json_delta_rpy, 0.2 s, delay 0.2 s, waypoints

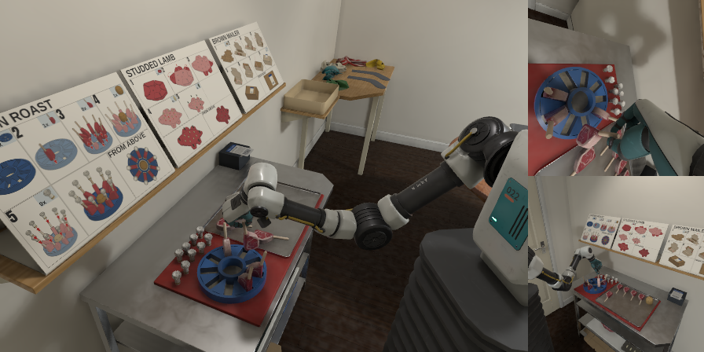R 546 -362 190, -28 -43 -86, 96 -4 -29, 0, tips 16 36 124, 16 57 125, 7 44 67, -10 42 59, -22 41 53. Base. Camera 593 443 884, -11 -83 -54, -99 11 3

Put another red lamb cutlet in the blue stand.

{"arm": {"position": {"x": 20.2, "y": 40.2, "z": 0.2}, "rotation": {"roll": 0.1, "pitch": 0.0, "yaw": 17.5}, "grip": 0.01, "thumb": {"thumb_x": 0.3, "thumb_y": 5.5, "thumb_z": -1.2}, "index": {"index_x": 0.6, "index_y": -4.5, "index_z": -1.3}, "middle": {"middle_x": 0.0, "middle_y": 0.0, "middle_z": -0.8}, "ring": {"ring_x": 0.4, "ring_y": 0.4, "ring_z": 0.2}, "little": {"little_x": 0.8, "little_y": -0.4, "little_z": -0.9}}, "base": {"forward": -0.3, "left": 0.8, "turn_left": 0.0}}
